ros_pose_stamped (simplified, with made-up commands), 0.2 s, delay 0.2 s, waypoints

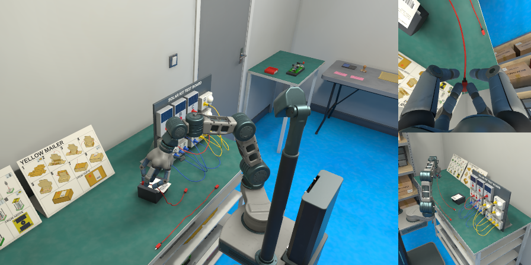R 443 296 302, 22 40 -89, -32 89 32, 28, tips 0 -29 158, 29 0 158, 0 19 159, -18 0 159. Base. Camera -319 1044 1214, 49 -69 -53, -80 -60 4
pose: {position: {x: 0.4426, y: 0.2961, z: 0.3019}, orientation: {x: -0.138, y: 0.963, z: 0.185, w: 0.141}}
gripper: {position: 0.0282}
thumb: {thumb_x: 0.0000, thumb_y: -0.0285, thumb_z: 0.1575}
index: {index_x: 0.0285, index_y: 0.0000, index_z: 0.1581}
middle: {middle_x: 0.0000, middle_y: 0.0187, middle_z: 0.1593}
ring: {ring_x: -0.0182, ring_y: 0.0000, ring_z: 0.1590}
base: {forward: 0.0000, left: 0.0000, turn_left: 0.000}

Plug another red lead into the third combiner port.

pose: {position: {x: 0.4426, y: 0.2961, z: 0.3018}, orientation: {x: -0.145, y: 0.963, z: 0.182, w: 0.137}}
gripper: {position: 0.0137}
thumb: {thumb_x: 0.0000, thumb_y: -0.0289, thumb_z: 0.1570}
index: {index_x: 0.0286, index_y: 0.0000, index_z: 0.1580}
middle: {middle_x: 0.0000, middle_y: 0.0021, middle_z: 0.1514}
ring: {ring_x: -0.0023, ring_y: 0.0000, ring_z: 0.1511}
base: {forward: -0.0005, left: 0.0000, turn_left: 0.000}
